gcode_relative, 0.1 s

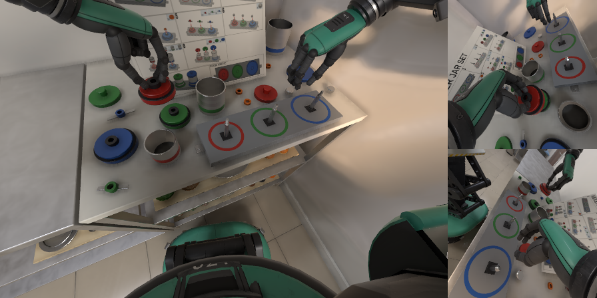R 488 -270 111, 0 0 -100, -10 99 0, 24, tips 15 28 124, 24 66 125, 7 66 125, -10 40 66, -21 39 60. L 481 90 148, 1 -2 -100, -63 78 -2, 20, tips 15 -27 124, 24 -62 125, 6 -61 124, -10 -43 56, -22 -41 51. Base. Camera 182 -11 350, 48 -10 -87, -14 -99 4

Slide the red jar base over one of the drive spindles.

T1 G91 G1 X0.0 Y0.0 Z0.0 A0.0 B0.0 C0.0 S23.7
T2 G91 G1 X-12.0 Y-24.1 Z1.6 A0.1 B-0.1 C-2.1 S4.7
